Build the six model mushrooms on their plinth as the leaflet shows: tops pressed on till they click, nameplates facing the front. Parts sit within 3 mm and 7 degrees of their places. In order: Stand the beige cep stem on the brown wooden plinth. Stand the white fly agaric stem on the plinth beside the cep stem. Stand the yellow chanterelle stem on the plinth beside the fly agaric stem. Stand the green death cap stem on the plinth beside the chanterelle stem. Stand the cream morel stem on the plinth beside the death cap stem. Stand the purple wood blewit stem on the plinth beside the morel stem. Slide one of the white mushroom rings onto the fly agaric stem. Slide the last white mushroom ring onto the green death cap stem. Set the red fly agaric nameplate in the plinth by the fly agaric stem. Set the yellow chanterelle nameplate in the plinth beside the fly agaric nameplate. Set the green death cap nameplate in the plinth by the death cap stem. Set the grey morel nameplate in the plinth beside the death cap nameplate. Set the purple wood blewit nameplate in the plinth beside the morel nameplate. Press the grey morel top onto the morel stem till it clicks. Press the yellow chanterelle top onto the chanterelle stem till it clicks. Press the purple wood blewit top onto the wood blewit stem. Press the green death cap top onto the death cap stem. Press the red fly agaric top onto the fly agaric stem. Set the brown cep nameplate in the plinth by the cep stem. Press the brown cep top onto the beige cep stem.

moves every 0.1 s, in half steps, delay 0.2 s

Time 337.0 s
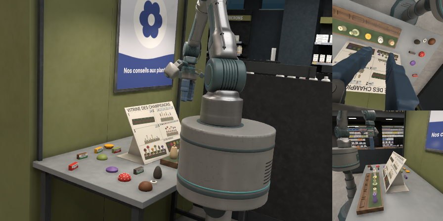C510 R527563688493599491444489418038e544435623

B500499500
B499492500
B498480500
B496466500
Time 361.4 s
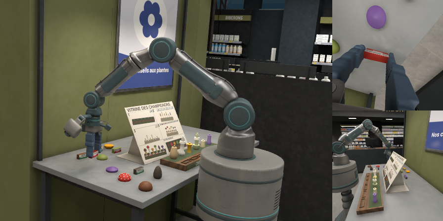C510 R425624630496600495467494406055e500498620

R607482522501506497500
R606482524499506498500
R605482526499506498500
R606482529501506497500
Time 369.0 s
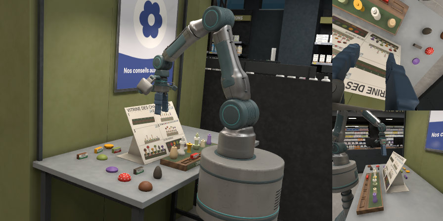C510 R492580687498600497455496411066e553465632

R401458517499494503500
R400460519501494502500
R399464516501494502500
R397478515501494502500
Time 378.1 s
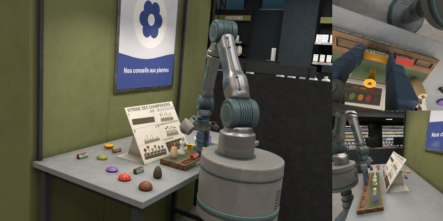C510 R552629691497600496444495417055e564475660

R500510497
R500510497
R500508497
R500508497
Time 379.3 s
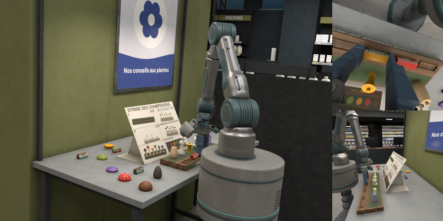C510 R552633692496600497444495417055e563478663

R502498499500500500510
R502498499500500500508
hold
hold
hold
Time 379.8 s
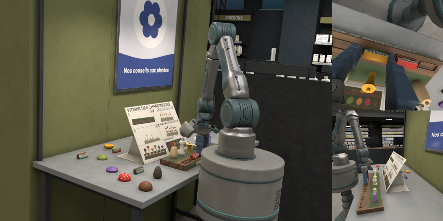C510 R552633692496600497444495417065e563478663

hold
R500488497501500502503
R499476496
R501470494500500500500
R499464496
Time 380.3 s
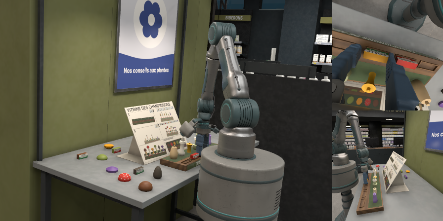C510 R552632692496600497444495417064e564477663

R498438497
R496412498
R490396497
R477396499499500498500
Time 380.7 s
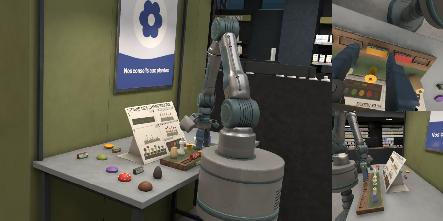C510 R552626691496600497444495417066e566472655

R460402502
R445410505496500498500
R430420506495500496500
R419432507495500496500
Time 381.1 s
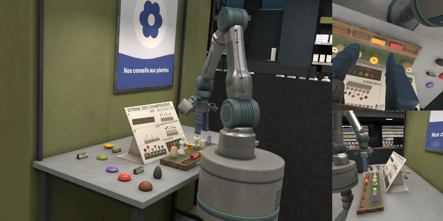C510 R547602692496600497444496417066e569463637

R410444506496500495500
R404452508498500497500
R401460507496500498500
R400468508495500496500
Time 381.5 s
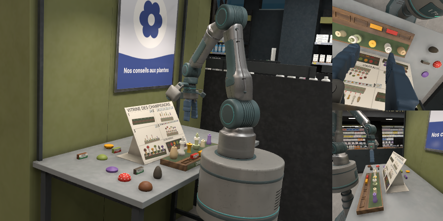C510 R530587694499600495444495418066e566462632

R397472508495500496500
R395474509496500498500
R397474508496500498500
R399474507498500497500
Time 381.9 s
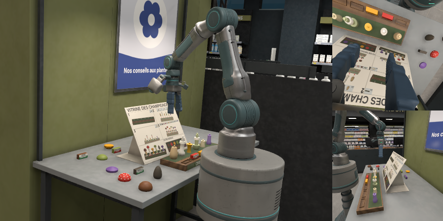C510 R509580696503600492443495418066e556466636

R399476507498502497500
R399476507498502497500
R399476507496500498500
R397478509495500496500
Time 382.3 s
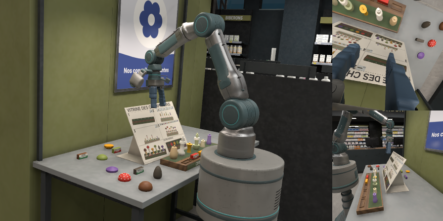C510 R487575698506599490443495418066e544472642

R397486509496500495500
R397496509498500497500
R399512508498500497500
R404528509498500497500
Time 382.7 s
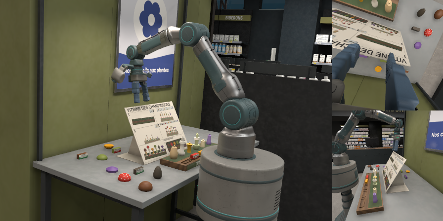C510 R464571700510599486442495419066e529483649

R418554506498500497500
R436574505
R460590503498500501500
R480598503
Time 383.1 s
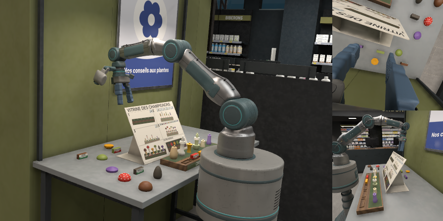C510 R444577702514598484442495419066e512503655

R494604502
R500606500
R503606498
R502604499
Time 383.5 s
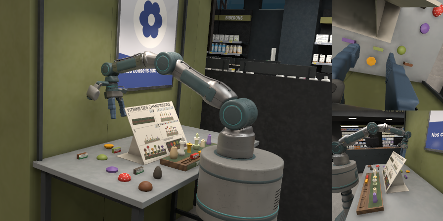C510 R438598703514598483442495419066e505516659

R502598499
R502588499
R503566498
R503546498
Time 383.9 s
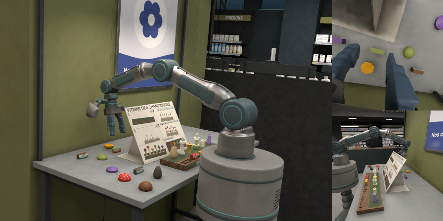C510 R438618703514598483442494419066e502525661

R502522499
hold
hold
hold
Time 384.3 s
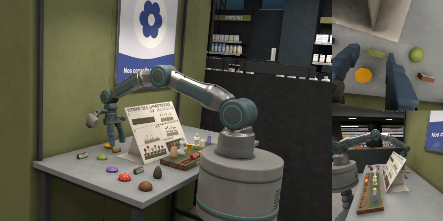C510 R438632703514598483442494419066e501531662

hold
R505516496500500497500
R505532496499500496500
R504536495
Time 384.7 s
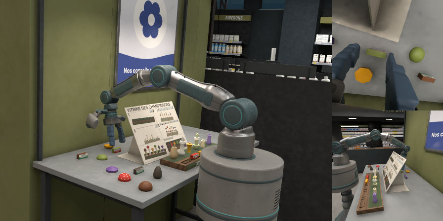C510 R438632703513598484442494419066e501530662

R502524499
R503512498
hold
hold
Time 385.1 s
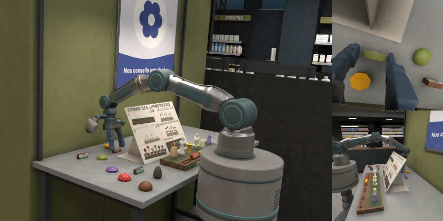C510 R438639703515597483442495419066e500536663

hold
hold
R502496499500500500479
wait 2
R502498496
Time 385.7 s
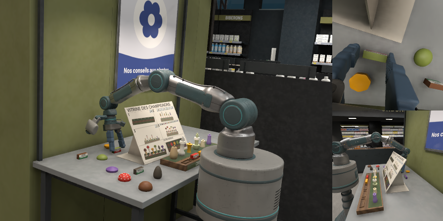C510 R438639703515597483442495419066e500536663

hold
hold
hold
hold
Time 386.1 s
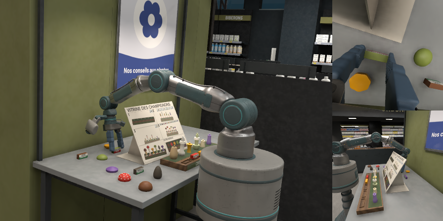C510 R438639703515597483442495419054e499536663

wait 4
R502472496
R502444496
R502412496
R503396498
R503386498
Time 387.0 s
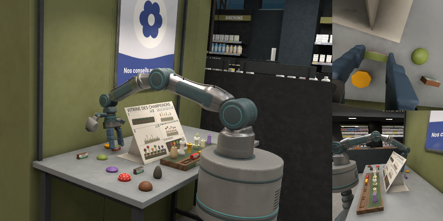C510 R438634702515597483442495419054e500533662

R506388498
R512388496
R520388497
R532390496
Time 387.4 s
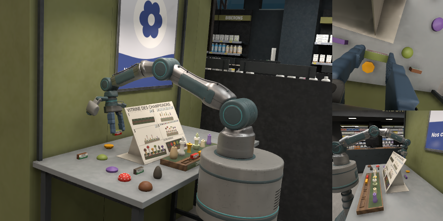C510 R438612702515598483442495419054e504520660

R542394493
R547394493
R547394493
R548400494
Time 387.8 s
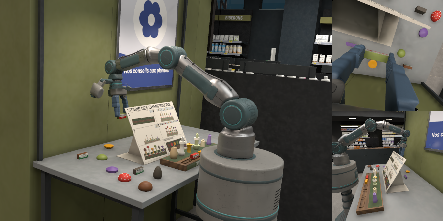C510 R443592702515598483442495419054e510506657

R551412495
R562440493
R577474493500502497500
R591508495
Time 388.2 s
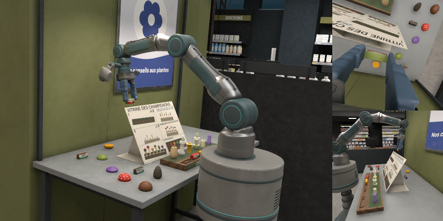C510 R454568701515598483442495419054e520493653

R599530496502502499500
R602542496502502499500
R602546495502504499500
R600548496
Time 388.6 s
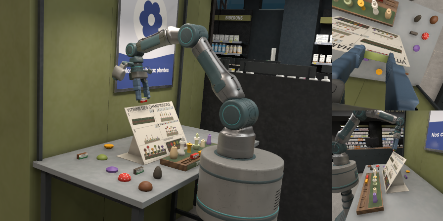C510 R472569701515597484441496420054e532482649

R599546494502502499500
R599546493502502499500
R600546495502504499500
R602548496
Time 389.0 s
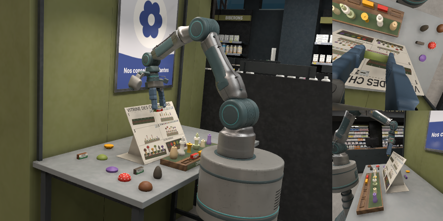C510 R491578700515597484439496421054e542475647

R600548496
R598548497502502499500
R598548500
R598552505
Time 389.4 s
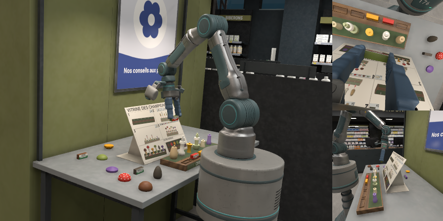C510 R515590700515598484438497422054e551471647

R594554510499496498500
R592558514499494498500
R591558516500494500500
R592558516503494500500
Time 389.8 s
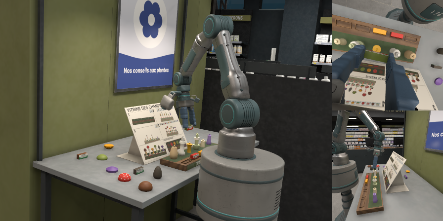C510 R536602701515597483438496422054e557472651

R591558515502492499500
R578558513500494500500
R561560512500496500500
R535554507
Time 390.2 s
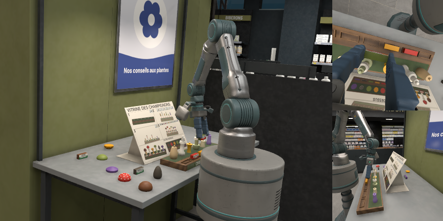C510 R555615705515597484441495419054e563476660

R513544501502498499500
R502524499
hold
hold
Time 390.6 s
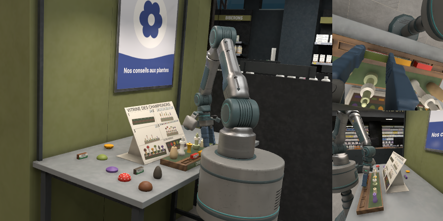C510 R564627707515597483443495418054e565482669

hold
R499498498
R499502498
R499506498
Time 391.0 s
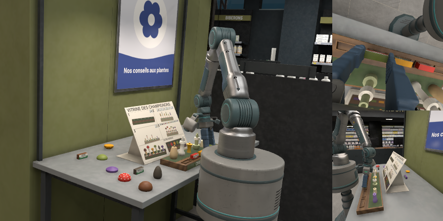C510 R564628707516597484443495418054e565483670

R499510498
R499510498
R500508497
R500508497
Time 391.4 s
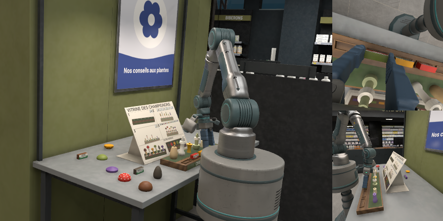C510 R563629707516597484443495418054e564484671

R500508497
R502504499
R500498497
hold
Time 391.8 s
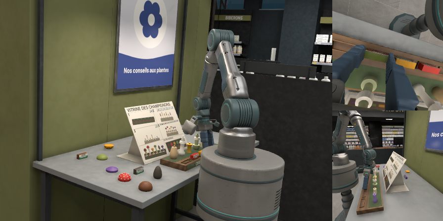C510 R563632707516597484443496418054e564485672

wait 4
R502498499500500500510
R502498499500500500508
hold
hold
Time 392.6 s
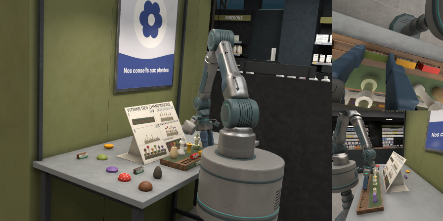C510 R563632707516597484443496418054e564485672

hold
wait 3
R499484496
R498472494
R498468494
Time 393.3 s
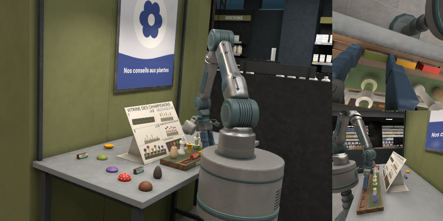C510 R563632707516597484443495418063e564485673

R497466492501498502500
R491442487500494503500
R481418479500490503500
R463414464499482506500
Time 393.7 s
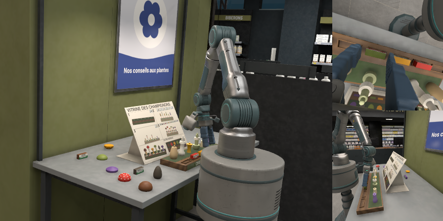C510 R562625706515598484444495417063e565481668

R450426454498474508500
R441444445498468508500
R436462441498464508500
R435480440497464508500
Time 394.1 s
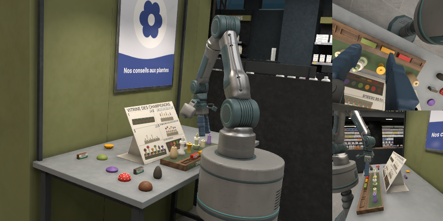C510 R555609700514598486455494411063e565471653

R436490439499466509500
R435498439499466509500
R435502438498464509500
R434506439498464511500
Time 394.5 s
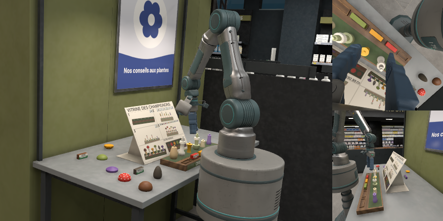C510 R542604688512599489480492402063e562466641

R433508439499464510500
R435510439500464508500
R433510441500464508500
R433510440499464508500
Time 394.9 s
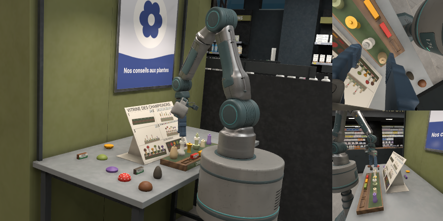C510 R527605676509599492507491401063e557465635

R435510439501464508500
R434510440500464508500
R433510440500464508500
R433514440501466509500
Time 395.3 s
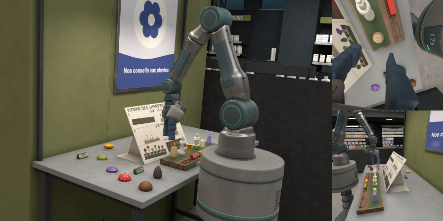C510 R511608662506600495537493407063e551465630

R435518441501464507500
R434522441501464507500
R433528442503464507500
R434538442502464507500
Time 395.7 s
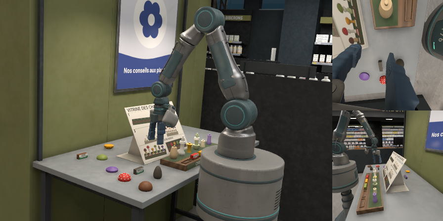C510 R497611649503600497560496420063e544467626

R438548443503466505500
R448560453501472504500
R462566464501478504500
R478558481500488503500
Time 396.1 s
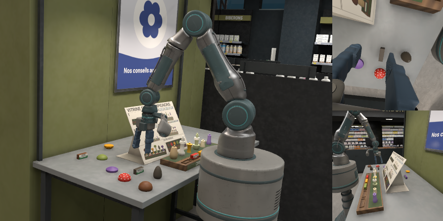C510 R484620637500600501578500437063e531472622

R491544491500494503500
R499524498
hold
hold
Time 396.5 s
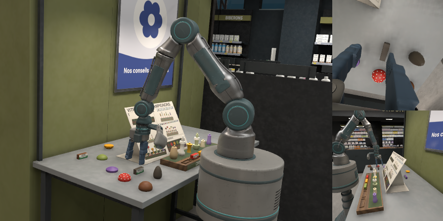C510 R479632633499600501583501444063e519479622

R502498499
hold
hold
R501498502
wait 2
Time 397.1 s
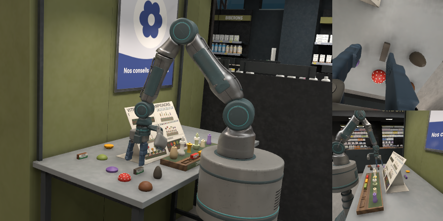C510 R479632633498600501583502444063e519480622

R503498501
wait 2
R504512499500500500465
R506524501499500498500
R506530501
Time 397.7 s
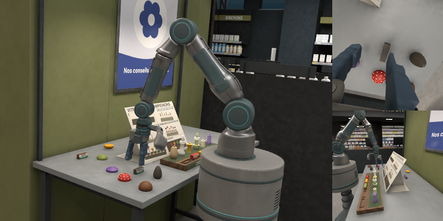C510 R479632634498600501583502444063e518480622

R503526501
R503520501
R503514501
hold
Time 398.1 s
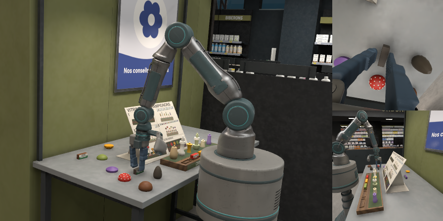C510 R479639634499600500583501444028e514484624

hold
hold
hold
R502498499500500500481
hold
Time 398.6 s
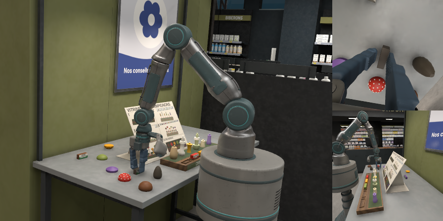C510 R480640634499600500583501444028e513486624

hold
hold
hold
hold
